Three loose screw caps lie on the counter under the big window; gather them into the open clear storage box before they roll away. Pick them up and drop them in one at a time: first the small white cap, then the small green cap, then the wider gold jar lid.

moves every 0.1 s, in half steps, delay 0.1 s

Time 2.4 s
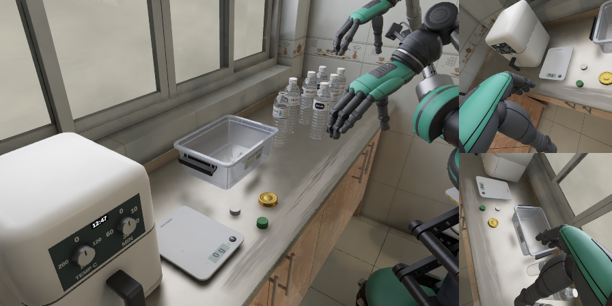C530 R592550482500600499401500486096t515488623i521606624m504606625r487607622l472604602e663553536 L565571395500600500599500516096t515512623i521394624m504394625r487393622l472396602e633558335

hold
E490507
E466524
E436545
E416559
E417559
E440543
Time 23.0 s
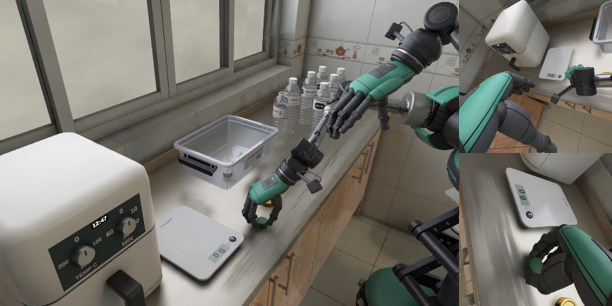C530 R521648413500600500401500485023t516528624i521564625m504567625r488561622l472563609e595589485 L565571395500600500599500516096t515512623i521394624m504394625r487393622l472396602e633558335

hold
R500480507m500495499
R497456517e505476511
R491430533498498501500e508464523
R486416548e511468534
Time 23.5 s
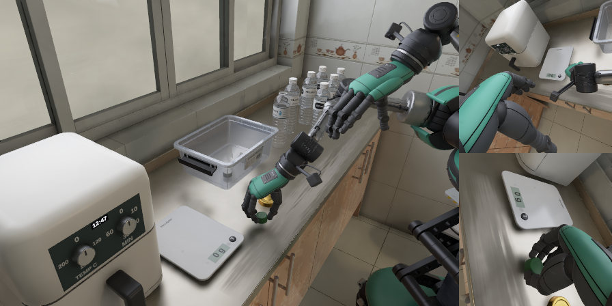C530 R520643415500600500401500485023t515527623i521563625m503567626r488561622l472562609e595588487 L564571395500600500599500516096t515512623i521394624m504394625r487393622l472396602e633558335

R481412561500496500500e512474540
R476414569e513476537
R469418576e513480534
R465426581500498500500e513482530
R459440587500496500500e511490527
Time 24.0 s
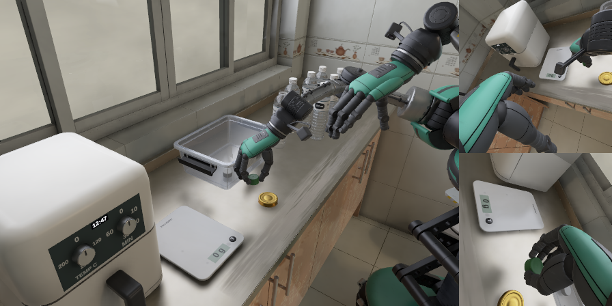C530 R514622431500600500401500483023t515527623i521563625m503567626r488561622l472562609e598581496 L564571395500600500599500516096t515512623i521394624m504394625r487393622l472396602e633558335

R456452592502496499500e508494519
R451468595502496499500e504502514
R449482596500496500500t500509498m501494498e503508512
R450510598t500511498i499496499e498520511
R451528595500498500500t500512498i499495499m501493498e497524507
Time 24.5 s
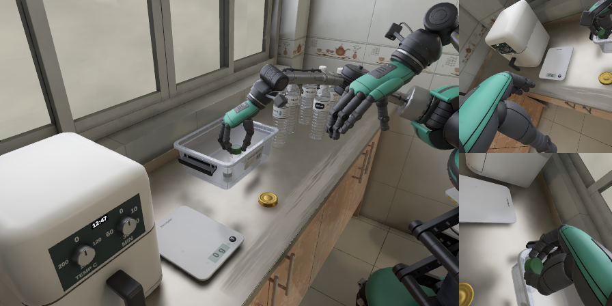C530 R503613455500600500402500479023t515527623i521563625m504567626r488561622l472562609e600580500 L565571395500600500599500516096t515512623i521394624m504394625r487393622l472396602e633558335

R458554588500496500500t501513497i499494499
R463568578t501514496i500493498m500492497r500499500l501499500
R473584568r500498500
R480590557501498502500
R488590544
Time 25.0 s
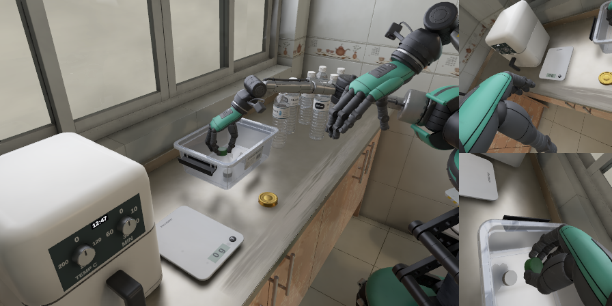C530 R494629475500600500403500477022t516528624i521563625m504567625r488560622l473561609e598588502 L565571395500600500599500516096t515512623i521394624m504394625r487393622l472396602e633558335

R492580532498498501500t499509498i499496499m501493498
R498560518
R499540510
R499518503
hold
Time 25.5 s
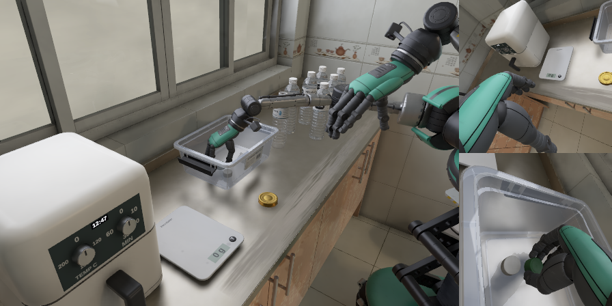C530 R493645482500600499403500476023t515527624i521563625m504567626r488559622l473561609e599597505 L564571395500600500599500516096t515512623i521394624m504394625r487393622l472396602e633558335

R502498499
hold
hold
hold
Rt500505499i500498500m500497499
R500496500t499500500i500499500m500499500
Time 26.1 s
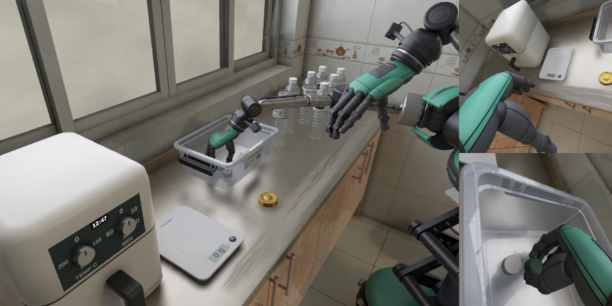C530 R493646482500600499403500476023t515527624i521563625m504567626r488559622l473561609e599598505 L565571395500600500599500516096t515512623i521394624m504394625r487393622l472396602e633558335

Rt500499500i500501500m500501500r500501500l500501500
Rt500499500i500502500m500502500r500502500l500502500
Rt500498500i500503500m500503500r500503500l500503500
Rt500497500i500503500m500503500r500504500l500504500
Rt500492500i500509500m500507500r500513500l500511500
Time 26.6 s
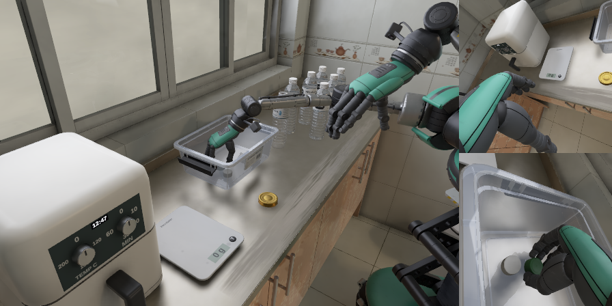C530 R493645482500600499403500476028t515525624i521565625m504569626r488561622l473563609e599597505 L565571395500600500599500516096t515512623i521394624m504394625r487393622l472396602e633558335

Rt500490500i500513500m500510499r500519500l500513500
Rl500513500
Rl500509500
Rm500501500l500506500
R500494500i500501500e501490497
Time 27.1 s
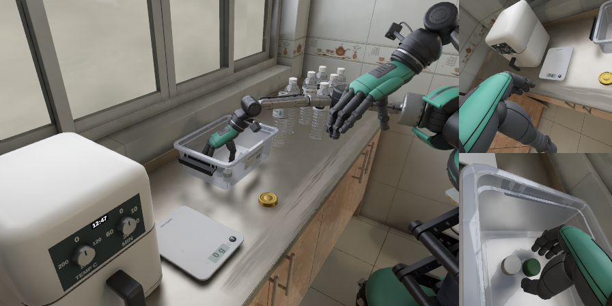C530 R493645482500600499403500476050t515514624i521579625m504580625r488580622l473579609e599597505 L565571395500600500599500516096t515512623i521394624m504394625r487393622l472396602e633558335

R502476499t500494500i500506500m500506500r500506500l500507500
R501452497t500489500i500512500m500512500r500511500l500510499
R504426492t500484500i500516500m500516500r500515500l500513497
R507404486500498500500t500486500i500514500m500513500r500513499l500510496
R517394472502496499500m500508500l500507497
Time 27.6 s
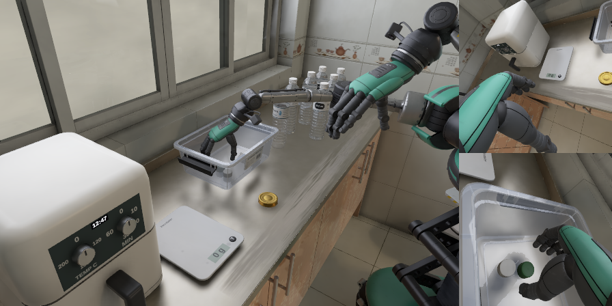C530 R493637481500600499403500476072t515504625i521591625m504591625r488591622l472592608e599593504 L565571395500600500599500516096t515512623i521394624m504394625r487393622l472396602e633558335

R531398460
R547414445503496501500r500501500e516452521
R560432436
R572456428500496500500
R579476423
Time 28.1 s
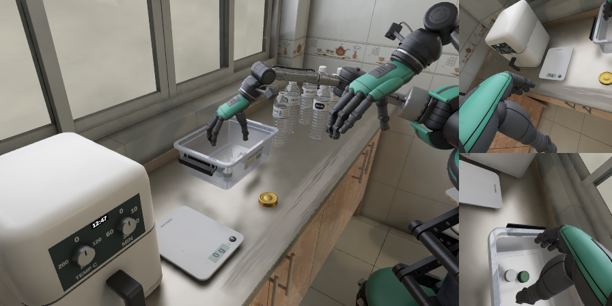C530 R501614470499600500404500473089t515495624i521599625m504599625r488599621l472599605e602582507 L565571395500600500599500516096t515512623i521394624m504394625r487393622l472396602e633558335

R582498421499496498500
R582516421
R577536425499496498500e508500516
R569554427500496500500e504504509
R553574438500496500500e498516504
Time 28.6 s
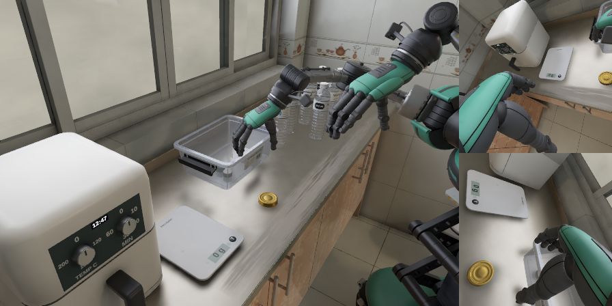C530 R521615450500600500404500471089t515495624i521599625m504599625r488599621l472599605e606581514 L565571395500600500599500516096t515512623i521394624m504394625r487393622l472396602e633558335

R536590452499496498500e491526497
R516594473e491530497
R504586485e493524497
R499566496e493522497
R499542498
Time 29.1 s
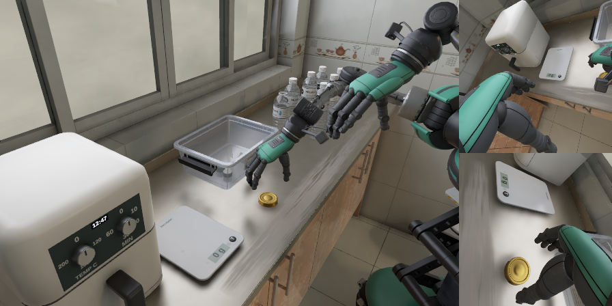C530 R528636440500600500405500469089t515495624i521599625m504599625r488599621l472599605e604586514 L565571395500600500599500516096t515512623i521394624m504394625r487393622l472396602e633558335

R498520501
hold
hold
hold
hold
R502516499t500505500i500495500m500495500r500494500l500496502
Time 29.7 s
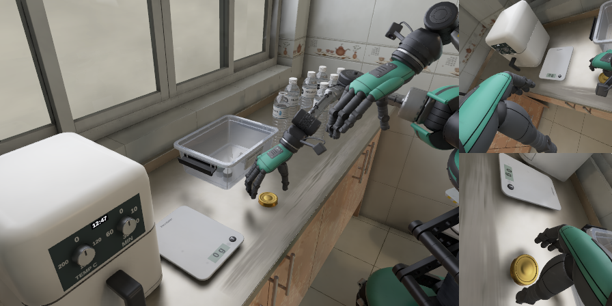C530 R528641440500600500405500469089t515495624i521599625m504599625r488599621l472599605e604588514 L565571395500600500599500516096t515512623i521394624m504394625r487393622l472396602e633558335

R503532498
R503538498i500495500m500495500r500495500l500496502
R502528499t500504500i500496500m500496500r500497500l500496502
R502514499t500504500m500499500l500497501
R502504499t500502500m500498500
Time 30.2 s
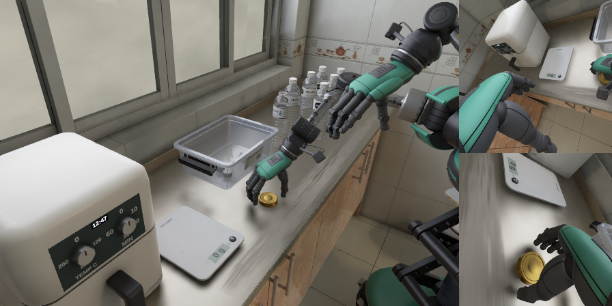C530 R528648439500600500405500469077t515500624i521593625m504593625r488593621l472594607e603591514 L564571395500600500599500516096t515512623i521394624m504394625r487393622l472396602e633558335

Rt500504500i500498500
R500500500t500501500i500499500
Rt500499500l500499500
Rt500499500i500501500
Rt500502500i500497500m500497500r500497500l500494501
Rt500509500i500492500m500492500r500491500l500491501
Rt500511500i500488500m500488500r500488500l500492501
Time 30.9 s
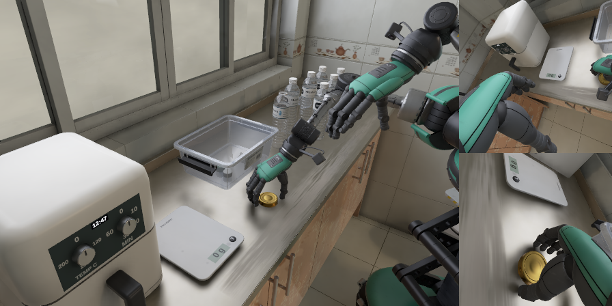C530 R528648439500600500405500469070t515504625i521589625m504590625r488590621l472588609e603591514 L565571395500600500599500516096t515512623i521394624m504394625r487393622l472396602e633558335

Rt500501500i500499500m500499500r500494500l500498500
Rt500506500i500497500m500498500r500495500l500497500
Rt500512499i500495500m500498500r500497500
Rt501517498i500491499m500494499
Rr500498500l500498500
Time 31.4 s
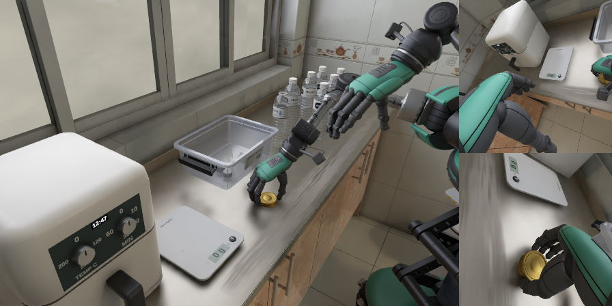C530 R528648439500600500405500469053t515514624i521581626m504584626r488579621l472581609e603591514 L565571395500600500599500516096t515512623i521394624m504394625r487393622l472396602e633558335

Rt501515498i500490499m500492499r500496500l500496500
hold
Rm501492499r500498500
hold
Re501484497
Re502464492
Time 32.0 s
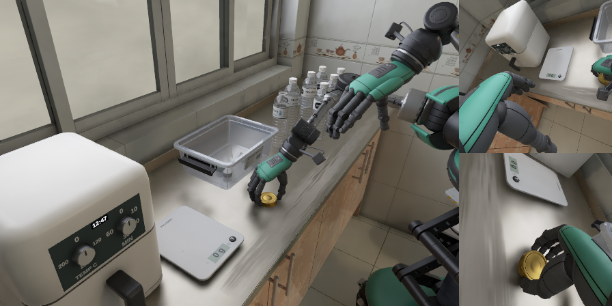C530 R528648439500600500405500469051t516514624i522579625m504582625r488577622l472577609e603591514 L565571395500600500599500516096t515512623i521394624m504394625r487393622l472396602e633558335

R501500502e504448488
Re503446483
R501502502502500499500e504446481
Re503450479
R501502502e508448476
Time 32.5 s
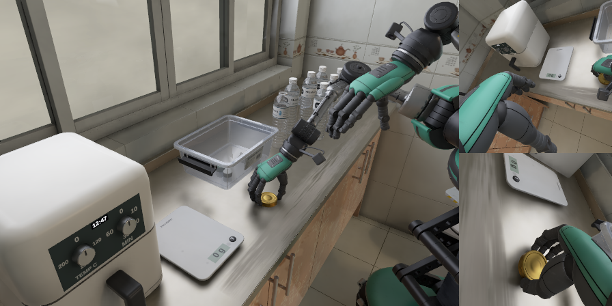C530 R528648439500600500405500468051t516514625i522579625m504582625r488577622l472577609e604580511 L565571395500600500599500516096t515512623i521394624m504394625r487393622l472396602e633558335

Re506456477
hold
hold
R501502502
R501502502
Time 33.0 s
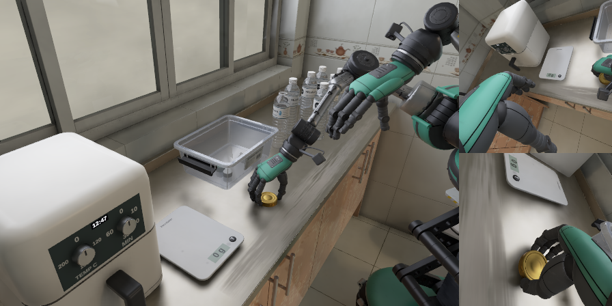C530 R528648439499600500405500468051t516514625i522579625m504582625r488577622l472577609e605572507 L565571395500600500599500516096t515512623i521394624m504394625r487393622l472396602e633558335

hold
R500498500t499516497i499492499r500498500
R503482501
R505460504501502497500e505508518
R508426509499506498500e512510533
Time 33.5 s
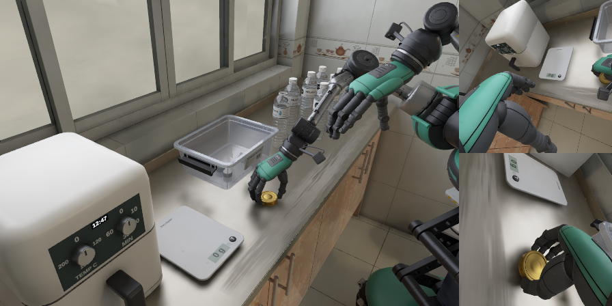C530 R528646439500600500405500468051t515514624i521579625m504582625r487577622l472577609e605571507 L564571395500600500599500516096t515512623i521394624m504394625r487393622l472396602e633558335

R509406521500510500500
R504398536501512502500
R493398548502512499500
R479410562502512499500
R467424573500512500500e517484515
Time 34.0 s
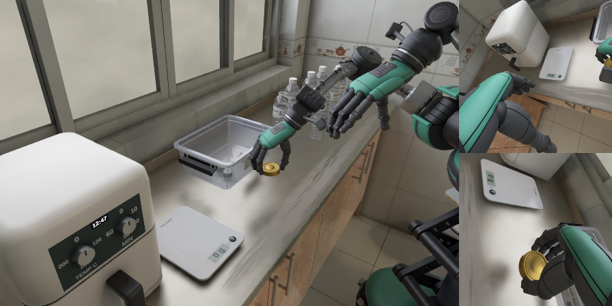C530 R529623447501600500403501477051t515514624i521579625m504582625r487577622l472577609e610570514 L565571395500600500599500516096t515512623i521394624m504394625r487393622l472396602e633558335

R454442583500514500500
R446456589500514500500
R441480592500514500500
R438496594500512500500
R441516592500512500500e489516498
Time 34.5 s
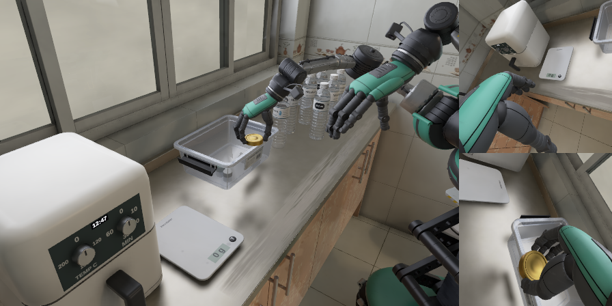C530 R517612469501600500401501488051t515514624i521579625m504582625r487577622l472577609e612569517 L565571395500600500599500516096t515512623i521394624m504394625r487393622l472396602e633558335

R446532589501512502500
R454552583501514502500
R463568578501514502500t501516498m500493499
R475584567500512500500
R488594554500508500500e498534516
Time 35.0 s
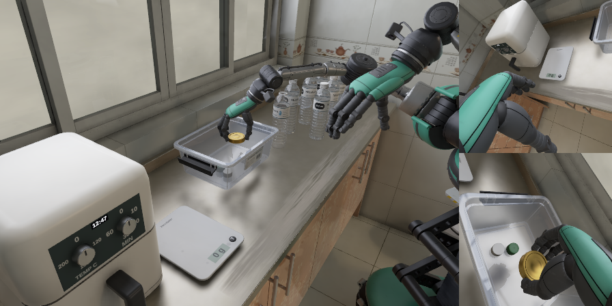C530 R505624490501600500400501499051t515514624i521579625m504582625r487577622l472577609e610576518 L565571395500600500599500516096t515512623i521394624m504394625r487393622l472396602e634558335

R498592537e503526515
R504582521e502526513
R505560511e502522511
R503540505e498514504
R503520501
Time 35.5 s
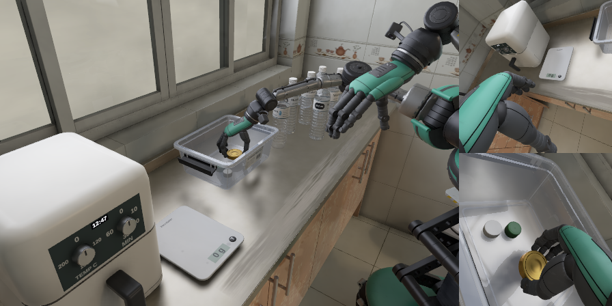C530 R505644498501600500400501502051t515514624i521579625m504582625r487576622l472577609e609583521 L565571395500600500599500516096t515512623i521394624m504394625r487393622l472396602e634558335

hold
hold
hold
R500498500
Rt500508500i499496500m500497500
R500498500t501500500i500499500m500499500r500499500
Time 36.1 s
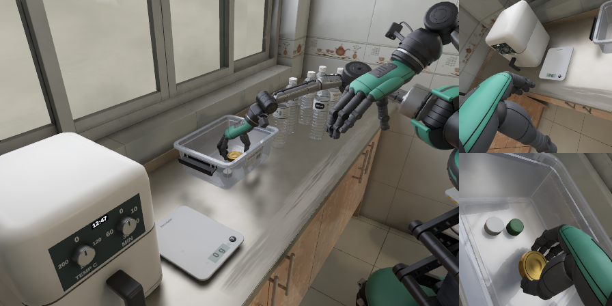C530 R505646498501600500400501502051t515514624i521579625m504582625r487576622l472577609e609584521 L565571395500600500599500516096t515512623i521394624m504394625r487393622l472396602e633558335

R500496500t500499500i500501500m500501500r500501500l500501500
R500494500t500499500i500502500m500502500r500502500l500502500
R500494500t500499500i500503500m500503500r500504500l500503500
R502494499t500498500i500503500m500503500r500504500l500504500
R502486499t500492500i500508500m500508500r500512500l500512500
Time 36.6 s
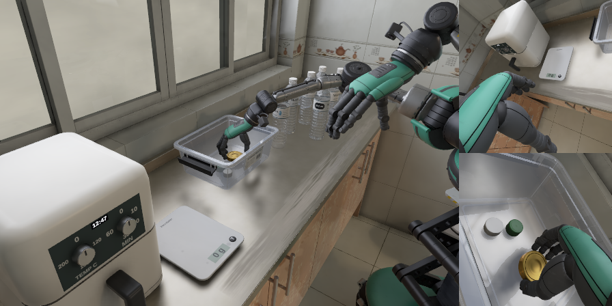C530 R505645498501600500400501502056t516512624i521581625m504584625r487578622l472579609e609584521 L565571395500600500599500516096t515512623i521394624m504394625r487393622l472396602e633558335

R500470500t499489500i500511500m500510500r500514500l501513499
R501446502m500507500
R503424501500502500500m500502500l500505498
R503408501
R504402499e506464491
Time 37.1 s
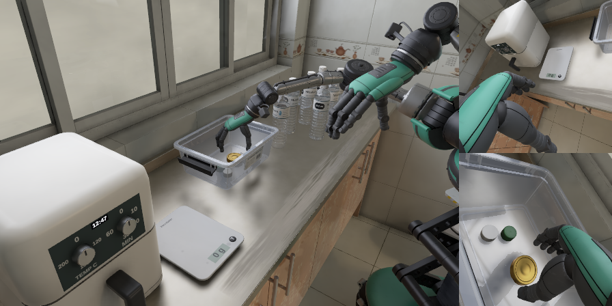C530 R505636498501600500400501502078t515501624i521593626m504594626r487593622l473593608e610581521 L564571395500600500599500516096t515512623i521394624m504394625r487393622l472396602e633558335

R508402502
R511400502
R514408503
R514416500
R516436499
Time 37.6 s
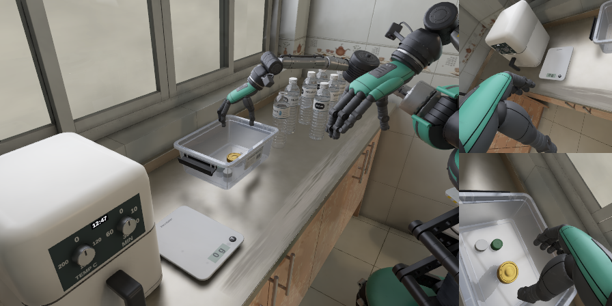C530 R507611498501600500400501503078t515500624i521593626m504593626r487593622l473592608e612573520 L565571395500600500599500516096t515512623i521394624m504394625r487393622l472396602e633558335

R514454500
R510474501
Re506490498
hold
hold
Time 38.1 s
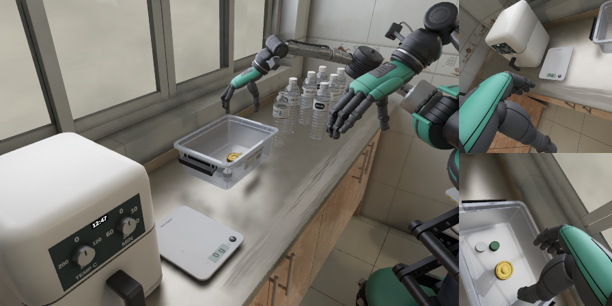C530 R510601498501600500400501502078t515500624i521593626m504593626r487593622l473592608e614570520 L565571395500600500599500516096t515512623i521394624m504394625r487393622l472396602e633558335

hold
hold
hold
hold
hold
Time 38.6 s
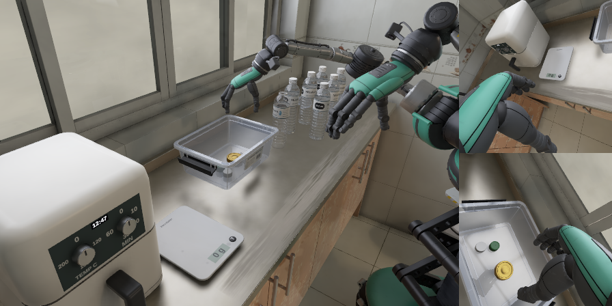C530 R510601498501600500400501502078t515500624i521593626m504593626r487593622l473592608e614569519 L565571395500600500599500516096t515512623i521394624m504394625r487393622l472396602e633558335

hold
hold
hold
hold
hold
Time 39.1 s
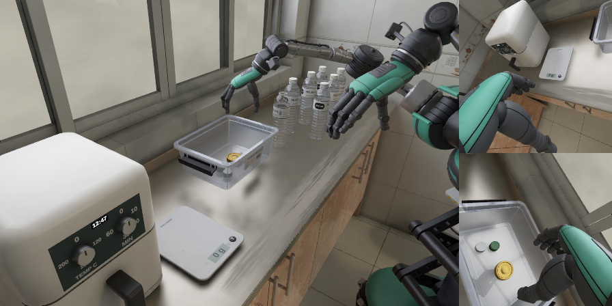C530 R510601498501600500400501502078t515500624i521593626m504593626r487593622l473592608e614569519 L565571395500600500599500516096t515512623i521394624m504394625r487393622l472396602e633558335

done
